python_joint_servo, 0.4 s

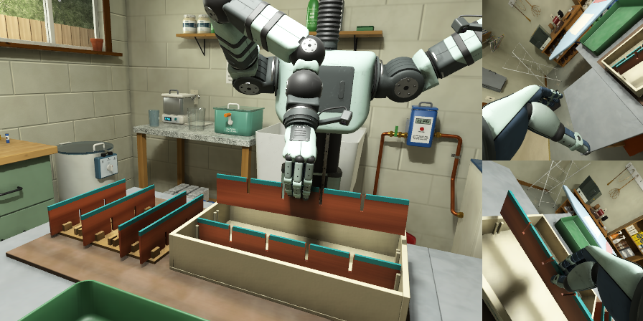R joints 125 11 54 107 57 13 8, 523 -54 135, 0 3 -100, 100 -7 0, 2, tips 13 32 105, 17 47 106, 3 46 105, -10 42 103. L joints 156 56 55 115 73 -9 -34, 468 283 312, 0 0 -100, -100 0 0, 81, tips 13 10 103, 18 -89 104, 3 -89 105, -11 -90 102. Torso joints 742. Base. Camera 1095 -84 334, -96 -14 -25, -15 99 3
right.servo_j([2.173, 0.190, 0.943, 1.876, 0.987, 0.226, 0.139])
right.gripper.move(0.002)
right.move_thumb(0.013, 0.032, 0.105)
right.move_index(0.017, 0.047, 0.106)
right.move_middle(0.003, 0.046, 0.105)
right.move_ring(-0.010, 0.042, 0.103)
left.servo_j([2.714, 0.972, 0.958, 2.015, 1.279, -0.165, -0.592])
left.gripper.move(0.081)
left.move_thumb(0.013, 0.010, 0.103)
left.move_index(0.018, -0.089, 0.104)
left.move_middle(0.003, -0.089, 0.105)
left.move_ring(-0.011, -0.090, 0.102)
torso.move(0.742)
base.move(0.000, 0.000, 0.000)

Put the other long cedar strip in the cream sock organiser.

right.servo_j([2.164, 0.190, 0.935, 1.875, 0.980, 0.236, 0.137])
right.gripper.move(0.000)
right.move_thumb(0.013, 0.036, 0.105)
right.move_index(0.017, 0.045, 0.105)
right.move_ring(-0.011, 0.041, 0.102)
